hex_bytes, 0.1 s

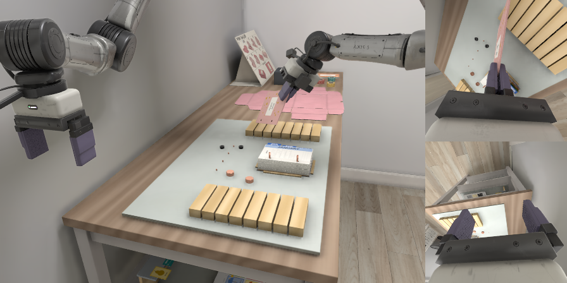R -269 219 491, 0 100 0, -94 0 34, 94. L 202 277 952, -53 83 20, 85 51 14, 2. Base. Camera 1224, -2 40 92, 100 6 0

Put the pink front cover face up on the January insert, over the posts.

80080080080080080000075781A7C58C278A7C3FFF800800800
